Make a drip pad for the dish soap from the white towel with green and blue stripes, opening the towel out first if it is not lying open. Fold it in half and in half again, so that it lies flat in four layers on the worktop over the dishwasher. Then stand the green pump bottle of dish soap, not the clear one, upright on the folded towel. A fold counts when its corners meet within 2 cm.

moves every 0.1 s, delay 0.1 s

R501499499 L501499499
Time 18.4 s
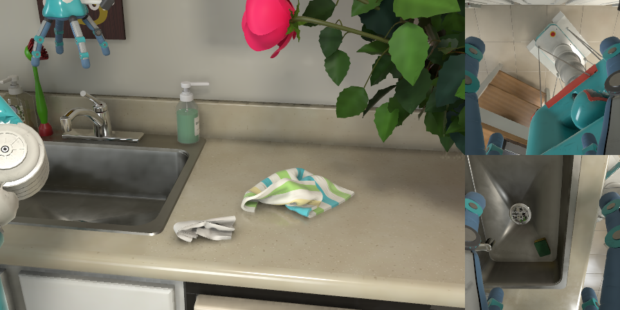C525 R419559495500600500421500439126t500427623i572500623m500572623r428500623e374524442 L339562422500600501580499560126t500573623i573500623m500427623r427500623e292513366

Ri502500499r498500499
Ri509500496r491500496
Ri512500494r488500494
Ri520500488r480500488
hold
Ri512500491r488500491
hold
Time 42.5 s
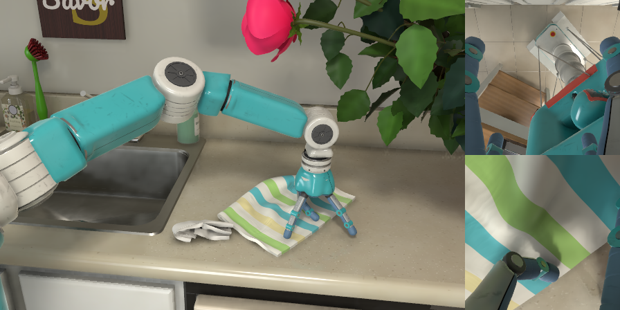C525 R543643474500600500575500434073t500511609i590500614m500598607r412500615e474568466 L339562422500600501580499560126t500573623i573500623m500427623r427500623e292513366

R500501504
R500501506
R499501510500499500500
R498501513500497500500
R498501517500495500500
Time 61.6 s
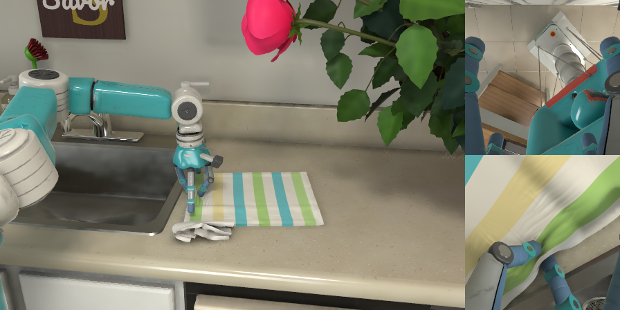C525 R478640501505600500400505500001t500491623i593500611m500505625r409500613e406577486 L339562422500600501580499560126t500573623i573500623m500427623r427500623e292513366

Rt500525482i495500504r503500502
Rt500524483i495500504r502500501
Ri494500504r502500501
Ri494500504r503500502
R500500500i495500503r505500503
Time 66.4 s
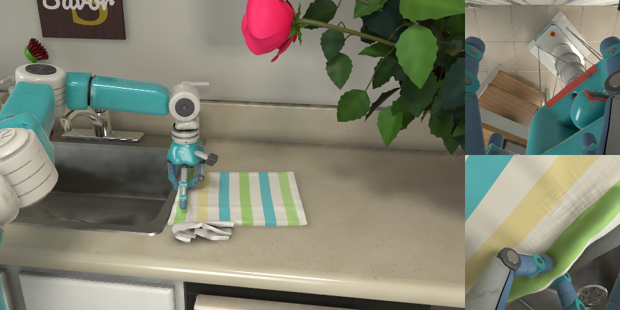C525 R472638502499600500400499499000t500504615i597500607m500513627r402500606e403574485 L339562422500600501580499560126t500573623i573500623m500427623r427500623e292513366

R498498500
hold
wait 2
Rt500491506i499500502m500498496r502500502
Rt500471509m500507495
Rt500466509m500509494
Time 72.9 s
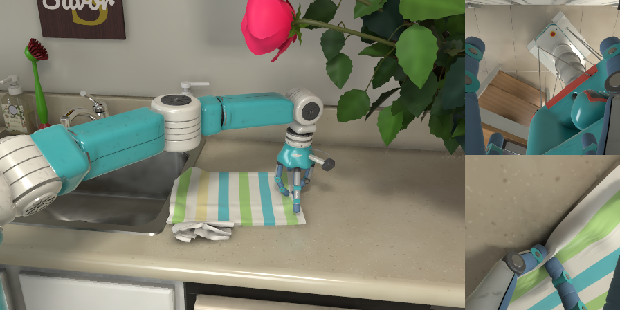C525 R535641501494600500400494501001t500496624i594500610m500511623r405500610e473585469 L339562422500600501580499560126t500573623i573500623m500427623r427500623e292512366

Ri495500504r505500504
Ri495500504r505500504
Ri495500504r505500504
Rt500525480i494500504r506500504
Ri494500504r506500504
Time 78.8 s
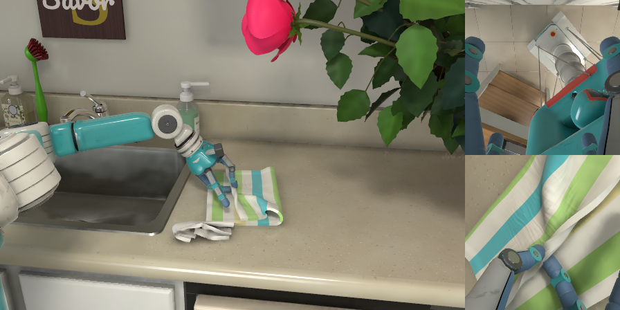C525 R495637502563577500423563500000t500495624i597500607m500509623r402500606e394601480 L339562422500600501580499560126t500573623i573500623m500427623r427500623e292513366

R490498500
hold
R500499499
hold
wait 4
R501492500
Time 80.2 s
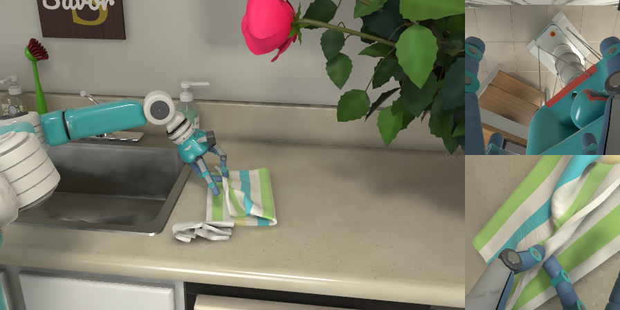C525 R494629503564577500423564500000t500495624i597500607m500509623r402500606e392597480 L339562422500600501580499560126t500573623i573500623m500427623r427500623e292513366

R501498499
hold
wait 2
R493505499500500496500
R487510499500500492500
R485512500500500492500
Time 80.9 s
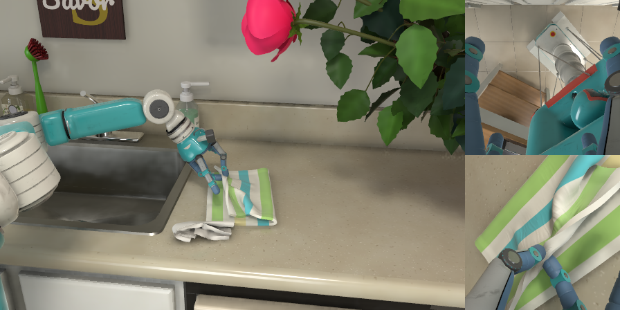C525 R492631503567575500425567500000t500495624i597500607m500509623r402500606e388601477 L339562422500600501580499560126t500573623i573500623m500427623r427500623e292513366

R489512499500500493500
R492511499500500494500
R494508499500500496500
R497504500501500498500
hold
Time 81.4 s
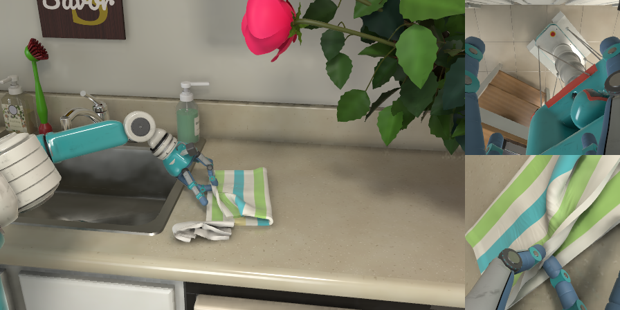C525 R487637503574567500433574500000t500495624i597500607m500509623r402500606e383609471 L339562422500600501580499560126t500573623i573500623m500427623r427500623e292513366

hold
hold
Rt500514489
Rt500492499
Rt500492499
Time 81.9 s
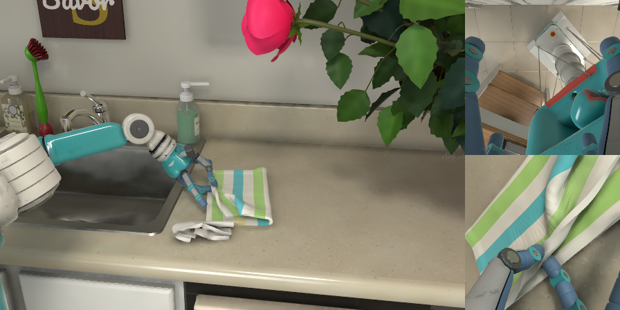C525 R487637503575567500433575501000t500486625i597500607m500499618r402500606e383609471 L339562422500600501580499560126t500573623i573500623m500427623r427500623e292513366

Rt500492499
Rt500497498
hold
R500499499
hold
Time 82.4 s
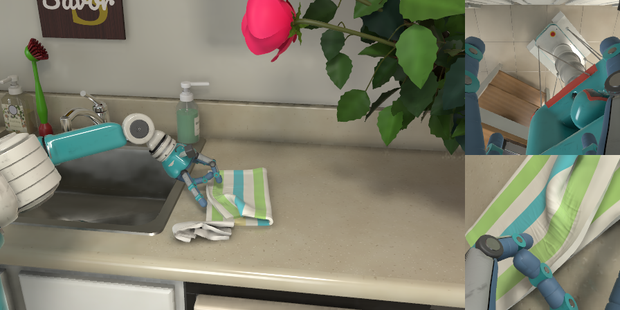C525 R487637503575567500433575501000t500479624i597500607m500476596r402500606e383609471 L339562422500600501580499560126t500573623i573500623m500427623r427500623e292513366

Rt500504497
hold
Rt500503497
Rt500503497
R501497499t500484504i499500501m500511511r502500502
R503489497499499503500t500455504i498500502m500539526r503500503
R506481494498497506500t500462502i499500501m500556527r502500502
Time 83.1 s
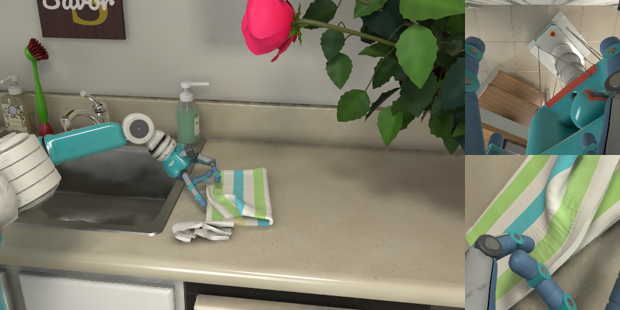C525 R487634502573569500431573499024t500456626i596500608m500493610r404500608e383607472 L339562422500600501580499560126t500573623i573500623m500427623r427500623e292513366

R509484492497495510500t500479498m500548519
R510491491496493514500t500495498
R511495490496492515500
R511496489497491515500t500501499
R511496489497491515500t500510499
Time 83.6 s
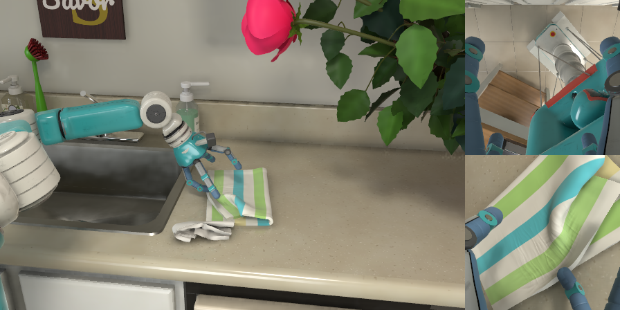C525 R492631497553585504416553484074t500445623i596500608m500532623r404500609e392593481 L339562422500600501580499560126t500573623i573500623m500427623r427500623e292513366

R511497490496492515500t500514499
R512498490496492516500t500514500
R513499489496492516500t500512500
R513501488497492515500t500503500m500499500
R514502487497491515500t500508498i499500501m500486496r502500502
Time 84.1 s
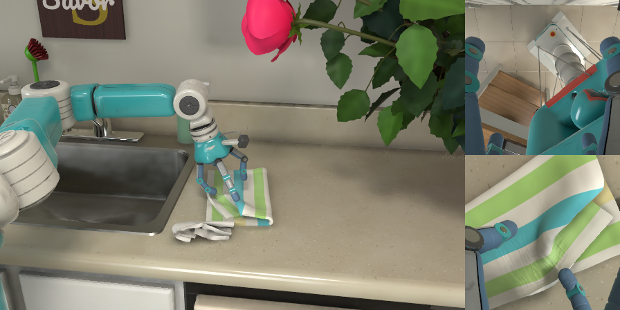C525 R498631492528596504409528469057t500462623i596500608m500533623r404500609e411581487 L339562422500600501580499560126t500573623i573500623m500427623r427500623e292513366

R514503488496491515500t500516495i497500502m500475490r504500503
R514504488496492515500t500519494i495500504m500473488r505500504
R515504488496492515500t500498502i501500500m500509503r498500499
R514504488497492514500t500492504i503500498m500520507
R509502492498495508500i503500498m500522508
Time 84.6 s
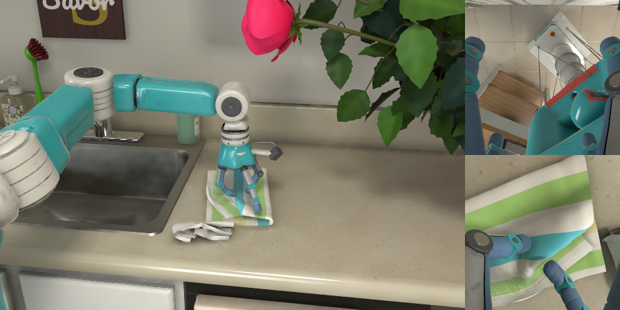C525 R505633485500600499411500454038t500470622i596500609m500521620r405500610e433576487 L339562422501600501580499560126t500573623i573500623m500427623r427500623e292513366

hold
R499498500500500500500i501500499
Ri501500499
R501500499
R501505499
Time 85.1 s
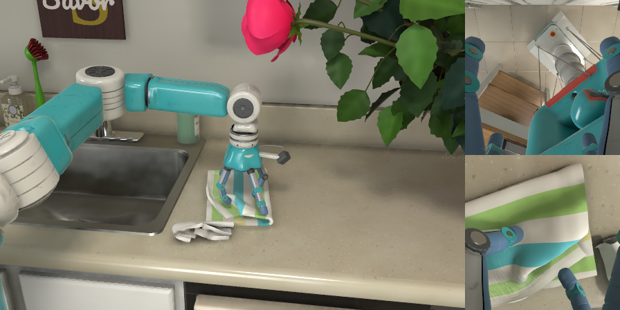C525 R505634485498600498412497453052t500467623i596500609m500532623r404500608e434576486 L339562422500600501580499560126t500573623i573500623m500427623r427500623e292513366

R500509500
R500510500
R500508500501500500500
R500507499
R500507499
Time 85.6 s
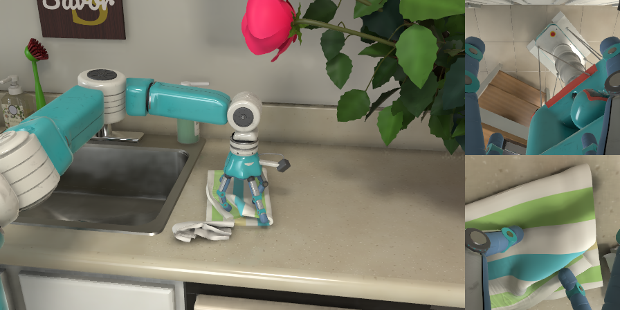C525 R505639485498600499412498453052t500467623i595500609m500532623r404500608e435578486 L339562422500600501580499560126t500573623i573500623m500427623r427500623e292513366

hold
R500501500
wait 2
R499500499t500496500m500505500
R498500498t500485500m500515500
R497500498t500474499m500527499
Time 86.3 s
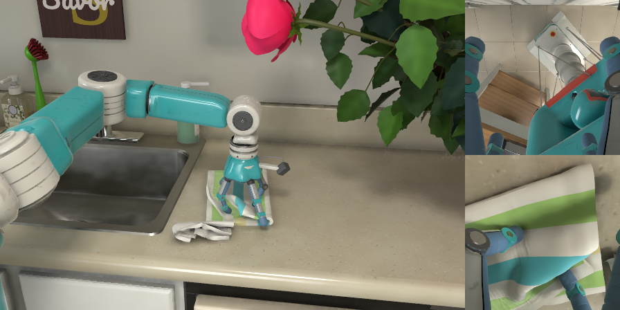C525 R505640485498600499412498453054t500466623i595500609m500534623r404500608e434578487 L339562422500600501580499560126t500573623i573500623m500427623r427500623e292513366

R497500498t500473498m500529498
R498500499t500477498m500525497
R498500499t500485498m500516497
R498500498t500492499
R497499498t500504501i501500499m500501501
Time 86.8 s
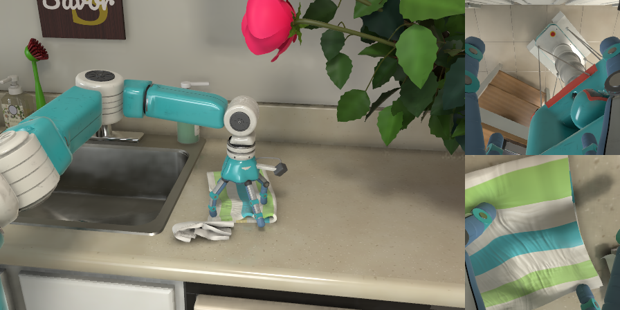C525 R503640484498600499412498453117t500435621i595500609m500566621r404500608e433578487 L339562422500600501580499560126t500573623i573500623m500427623r427500623e292513366

R497499498t500518502i499500500m500484503r502500502
R498499498t500528501i498500502m500468502r504500504
R498499498t500504501i501500499m500492501r500500499
R497500498i503500497m500501500r499500499
R497500498t500491500
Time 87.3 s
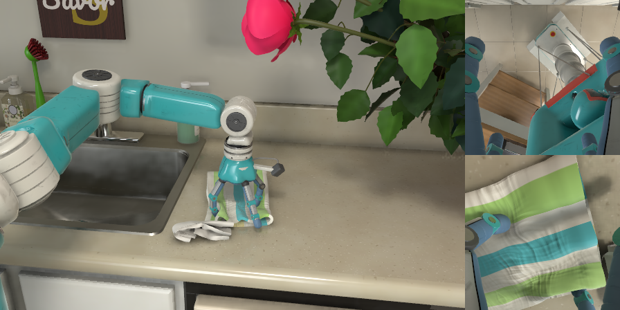C525 R502640483498600500412498453084t500451623i593500611m500548624r406500610e431578487 L339562422500600501580499560126t500573623i573500623m500427623r427500623e292513366

R498500498t500496500
R498500498t500501500m500492500
R498500498t500501500i502500498m500500499
Rm500501500
Ri502500498
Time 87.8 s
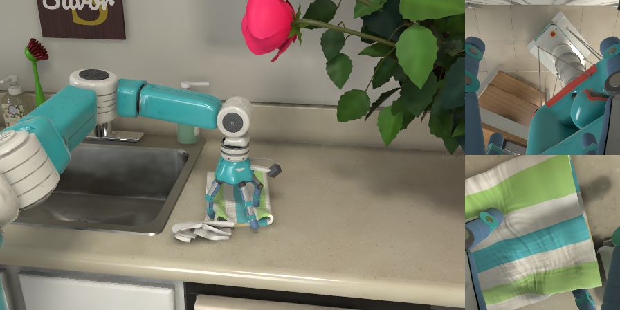C525 R501640482498600500412498453093t500445623i593500612m500551623r404500609e430578487 L339562422500600501580499560126t500573623i573500623m500427623r427500623e292513366

Ri502500498
Rt500502500i504500496
R500500500500500500500
R500501499501500498500
R500502499502500496500
R503502499502500497500
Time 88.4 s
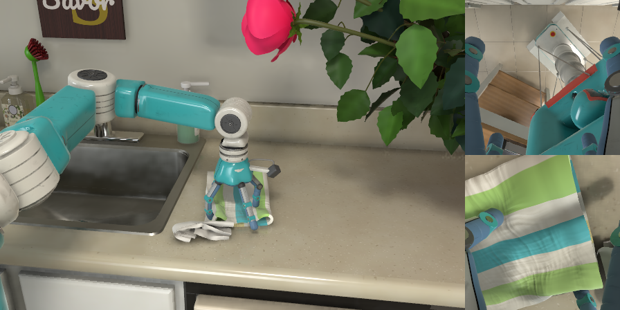C525 R501640482502600501412502453095t500446623i592500612m500554623r404500609e428578487 L339562422500600501580499560126t500573623i573500623m500427623r427500623e292513366

R508501499
R516502500500500499500
R521502500
R521501500
R520501500m500495501
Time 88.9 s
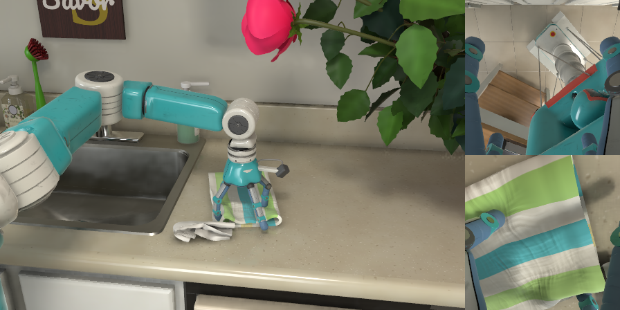C525 R508640482503600501412503453097t500447623i592500612m500558623r404500609e435578486 L339562422501600501580499560126t500573623i573500623m500427623r427500623e292513366

R515501500
R510500499t500499501m500494501
R505496500m500494501
R503491500m500494501
R501482499t500499500
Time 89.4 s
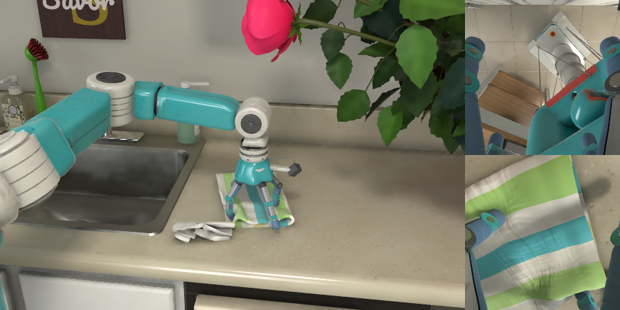C525 R512638482503600501412503453093t500446624i592500612m500552624r404500609e439578486 L339562422500600501580499560126t500573623i573500623m500427623r427500623e292513366

R500477499m500501500
R501483499
R501493500
hold
hold
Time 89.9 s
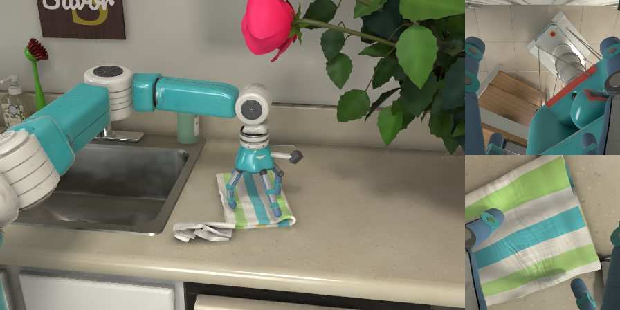C525 R512632482503600502412504453094t500446624i592500612m500553624r404500609e439575486 L339562422500600501580499560126t500573623i573500623m500427623r427500623e292513366

R500500497501493500500t500505500m500497500
R501500495501485500500t500512500m500489500
R501500494501482499500
R501500494501483499500t500508499m500489499
R501501495501483500500t500504499m500488499
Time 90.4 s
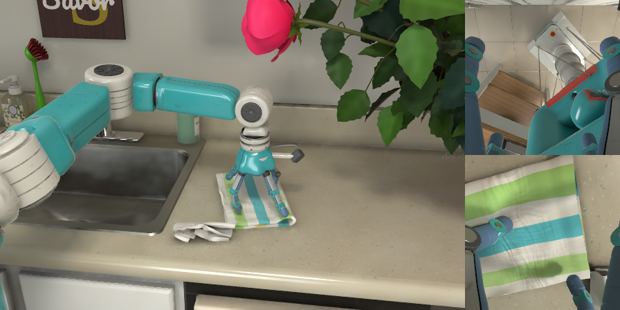C525 R512633480503600504428505431071t500458623i592500612m500542623r404500609e439574485 L339562422500600501580499560126t500573623i573500623m500427623r427500623e292513366

R501501495501482500500t500503500m500488500
R501501494501482499500t500510500m500488500
R501500494501483499500t500512500m500495500
R501500494501483500500t500511500m500495500e504501499
R501500495501483500500t500503499i504500497m500493499e505501499
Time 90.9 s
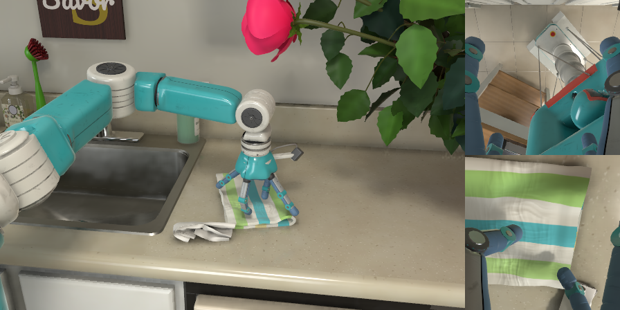C525 R513634477502600507451507413048t500469623i592500612m500531623r404500609e441574485 L339563422500600501580499560126t500573623i573500623m500427623r427500623e292513366

R501500495501483499500t500509497i502500498m500481494r503500503e504500499
R501500494501482499500t500503499i503500497m500497499r500500499e504499499
R501501494501482499500t500509498i500500499m500492497r502500502e504500499
R502500494501483499500t500497502i502500498m500509503r499500499e503498499
R501501494501483500500t500497502r497500497e504501499
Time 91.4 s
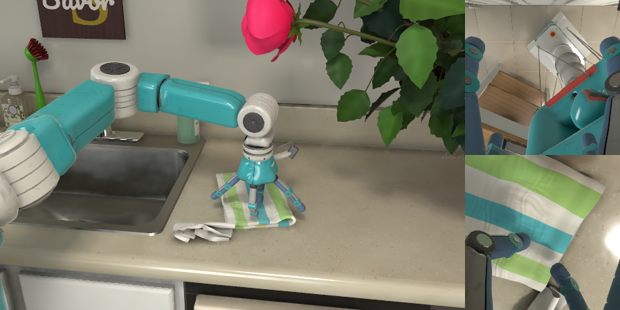C525 R513634475501600509482509402030t500477621i594500610m500520621r406500611e443573484 L339562422500600501580499560126t500573623i573500623m500427623r427500623e292513366

R501500495501483500500r497500497e504501499
R501500495501483500500e506499498
R501500495501484499500r497500497
R501500496501490499500r497500497
R500499499500496500500
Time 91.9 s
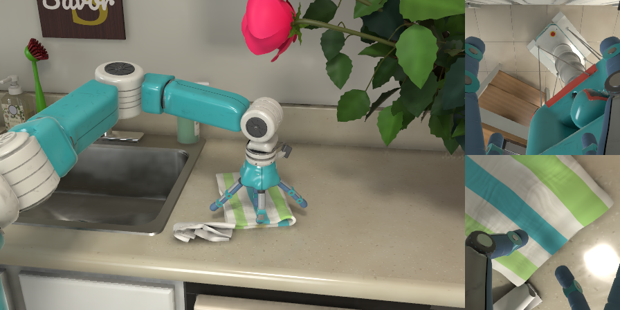C525 R514635472499599511510511401042t500473623i596500609m500528623r406500610e445573484 L339562422500600501580499560126t500573623i573500623m500427623r427500623e292513366

R500499500
hold
R501500499
R501506499
R501511500
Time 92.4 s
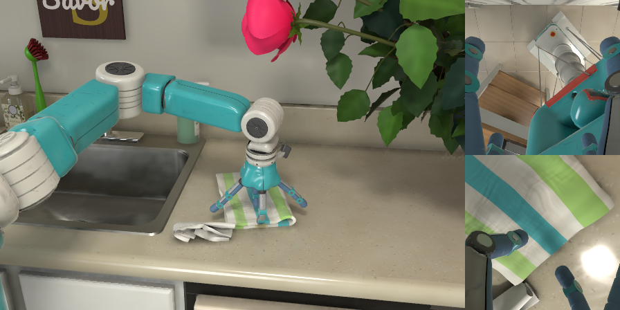C525 R514636472499599510511510401042t500473623i596500609m500528623r406500610e445574484 L339562422500600501580499560126t500573623i573500623m500427623r427500623e292513366

R501512500
R501510500
R500505499
R500502499
hold
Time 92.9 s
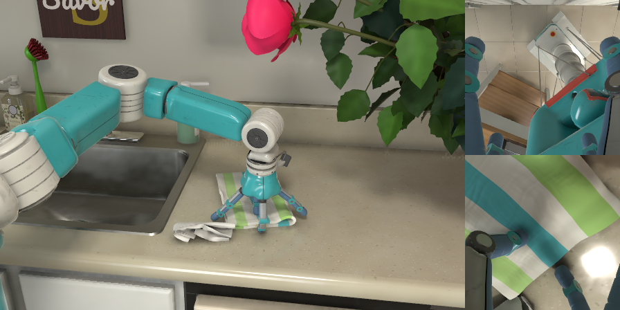C525 R514640472499599510511510401041t500472623i596500609m500526622r406500610e446575484 L339562422501600501580499560126t500573623i573500623m500427623r427500623e292513366

hold
Rt500505500m500498501r498500498
Rt500506500m500497501
hold
R500501501t500506500m500496501
Rt500506500m500496501
Rt500506499m500496500
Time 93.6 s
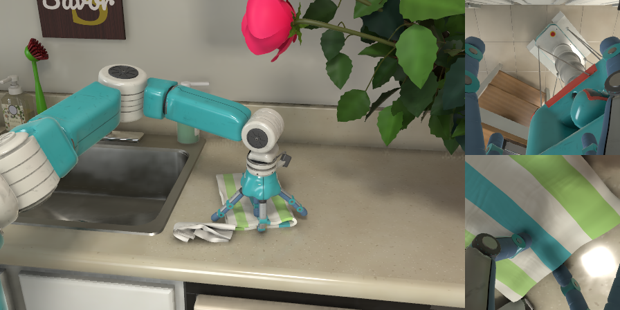C525 R514640472499599510511510401031t500479624i596500609m500523623r406500611e446575484 L339562422500600501580499560126t500573623i573500623m500427623r427500623e292513366

R500502500t500506499m500495500
Rt500506500m500495500
Rm500496500
Rt500505500m500495500
Rt500499500m500495500
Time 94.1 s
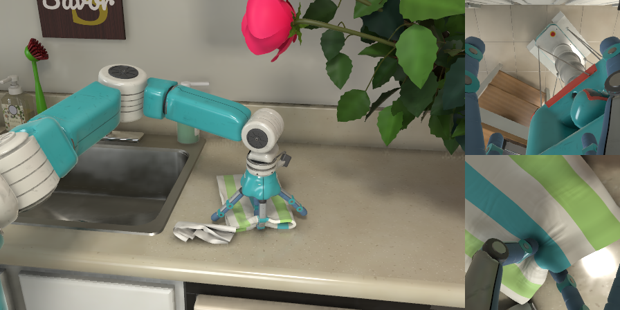C525 R514640473499599511511511401017t500486623i596500609m500516623r406500611e446575484 L339562422501600501580499560126t500573623i573500623m500427623r427500623e292513366

R500501499m500495500
Rm500494500
Rm500494500
Rm500494499
R500502500m500493499
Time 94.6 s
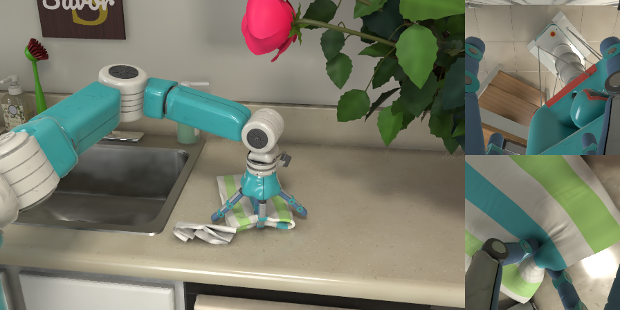C525 R514640472499599511511511401012t500485623i596500609m500511624r406500611e446575484 L339562422500600501580499560126t500573623i573500623m500427623r427500623e292513366

Rm500493499
hold
Rm500492501
Rm500492501
R500502501t500501500m500492500
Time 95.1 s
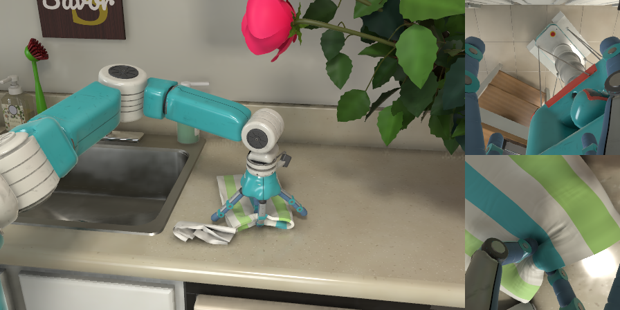C525 R514640472499599510511510401008t500484624i596500609m500505625r406500611e446575483 L339562422501600501580499560126t500573623i573500623m500427623r427500623e292513366

Rt500512494i498500502m500484488r499500499
R500502502t500522488i496500503m500471476r501500501
Rt500528482i495500504m500464464r504500503
Ri495500504m500463466r505500504
Ri495500504r506500504
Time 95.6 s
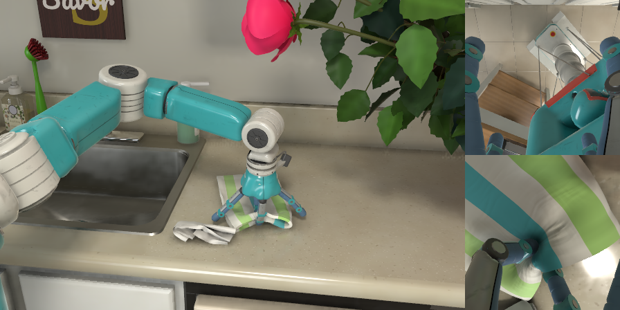C525 R514640472499599510511511401003t500486623i592500612m500502625r409500613e446575484 L339562422500600501580499560126t500573623i573500623m500427623r427500623e292513366

Ri495500504r506500504
Ri494500504
Ri494500504r506500503
R500499501i494500503r505500503
R499488505496500500500i494500503r505500503
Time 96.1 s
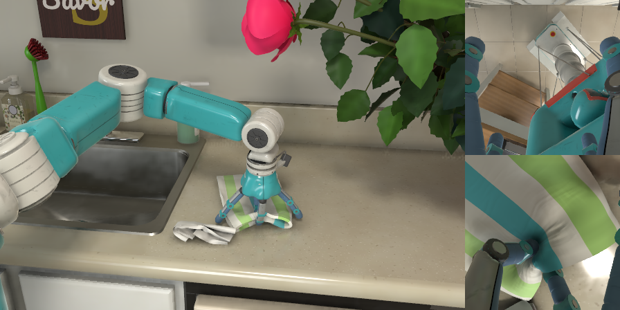C525 R514640472499599510511511401003t500486623i584500618m500502625r418500619e446575484 L339562422500600501580499560126t500573623i573500623m500427623r427500623e292513366

R498476511492500499500i494500503r505500503
R497471517489500499500i495500503
R497472521487500498500i496500502r502500501
R498475524486500498500i497500502
R498478527486500499500
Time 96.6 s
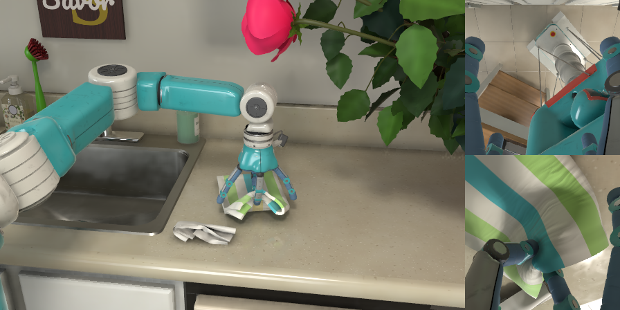C525 R513628480501600492511492401003t500487622i577500621m500503626r422500621e440575485 L339562422500600501580499560126t500573623i573500623m500427623r427500623e292513366

R498482530486500499500m500462465
R497487531487500498500r501500500
R497494532490500499500t500523484i499500500
R497499533493500500500
R497506532r501500500
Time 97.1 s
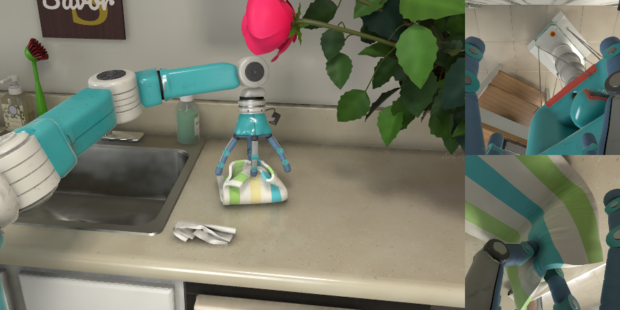C525 R511622496503595469510468406003t500487622i575500622m500503626r424500622e445578484 L339562422500600501580499560126t500573623i573500623m500427623r427500623e292513366

R497511530
R497514526503500500500
R498515520504500500500
R498513515505500501500
R499510511504500501500
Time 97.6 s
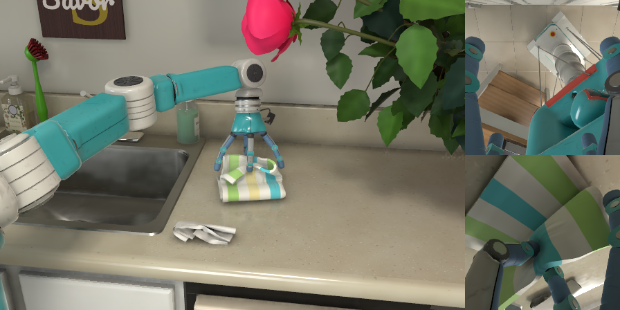C525 R510629510503595470510470405003t500487622i575500622m500503626r425500622e451580482 L339562422500600501580499560126t500573623i573500623m500427623r427500623e292513366

R500505506
hold
hold
hold
hold
R499499501501500500500t500520487i502500499m500466470r498500499
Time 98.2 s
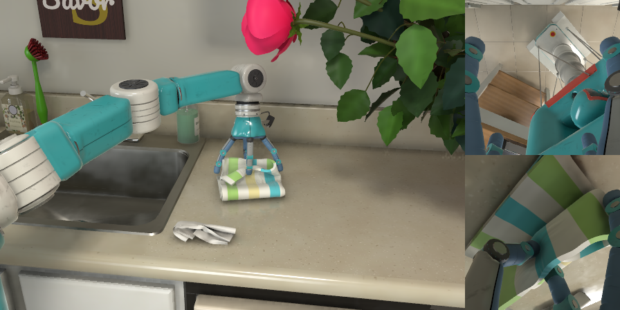C525 R509631512503596472510472405003t500487622i575500622m500503626r425500622e452581482 L339562422500600501580499560126t500573623i573500623m500427623r427500623e292513366

R499500503502500500500t500507495i510500495m500486487r491500496
R499501505502500500500t500492500i514500492m500513496r485500491
R499501505503499500500t500486501i516500490m500524499r485500491
R499500504503499500500t500484503i513500491m500525498r489500492
R499500504503500500500m500518500r492500493
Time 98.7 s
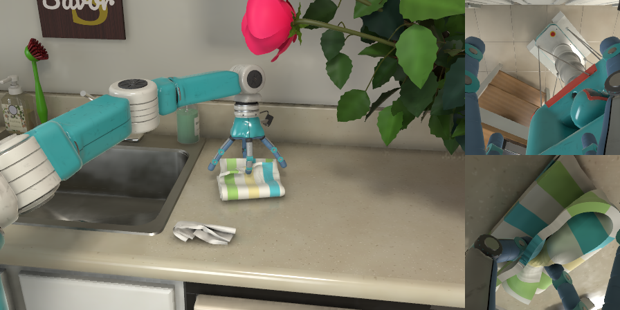C525 R509632515503597476511476403032t500476623i592500612m500521623r408500612e451581482 L339562422500600501580499560126t500573623i573500623m500427623r427500623e292513366

R499500504504500501500t500497501i505500496m500507500
R499501504505500501500t500501500m500501501r497500497
R499501504505500500500m500499500
R499500504505500500500
R499500504505500501500m500499500r494500495
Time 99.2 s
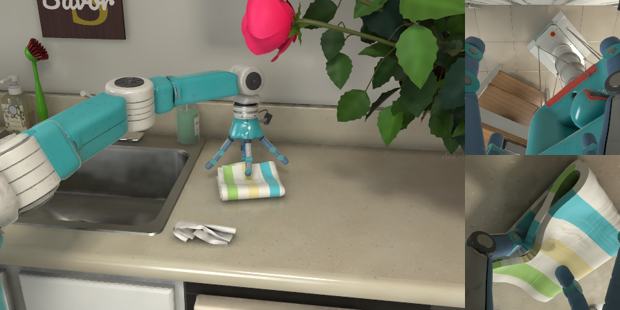C525 R508633518502599486511486402040t500473624i596500609m500527623r408500612e449580483 L339562422500600501580499560126t500573623i573500623m500427623r427500623e292513366

R499501504505500501500
R499501504505500500500r497500497
R499500504505500500500r498500498
hold
R500499500r497500497
